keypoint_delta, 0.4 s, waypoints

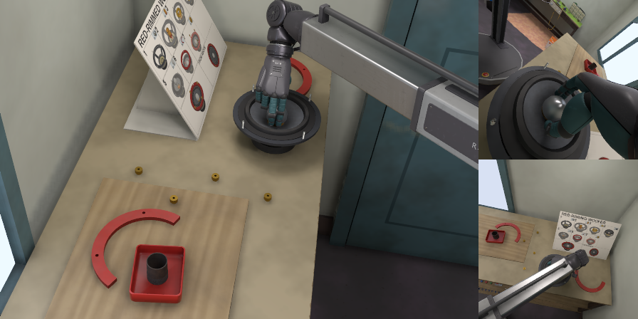R 156 967 1169, 1 100 0, -16 0 -99, 56, tips 15 12 122, 24 83 123, 6 83 123, -8 31 79, -18 32 71. Base. Camera 1059, 5 70 72, 100 -7 0

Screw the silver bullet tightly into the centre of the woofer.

R500500500498500489501500510t500501500i500494500m500491500r500500499l500500500 B500500500
